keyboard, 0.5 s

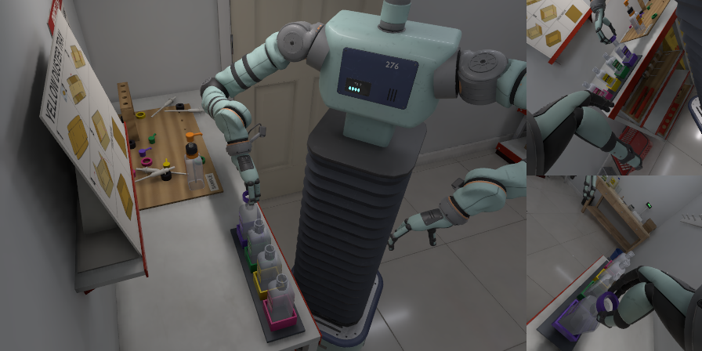R -22 694 731, 2 100 0, 31 -1 -95, 32, tips 12 14 104, 18 58 105, 3 60 105. L 356 697 578, 0 100 0, 100 0 4, 81, tips 13 10 103, 18 -89 104, 3 -90 105. Base. Camera 879, 1 65 76, 100 -1 0

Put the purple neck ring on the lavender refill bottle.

R> f31 x15
